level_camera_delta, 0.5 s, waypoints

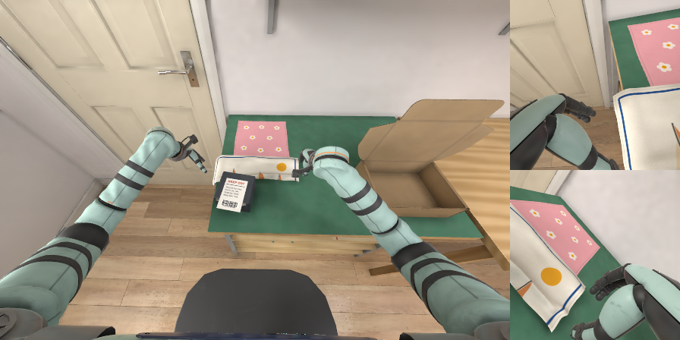R 175 493 371, 1 99 10, 2 -10 99, 45, tips 12 11 105, 18 68 105, 3 68 106. L -204 527 406, 52 83 -17, 37 -40 -84, 80, tips 13 6 104, 17 -86 105, 3 -86 105. Base. Camera 576, 0 81 59, 100 0 0

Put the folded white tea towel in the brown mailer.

R500500500500500500501t500500500i500500500m500499500 L485509514461465458499t500499500i500500500m500500500
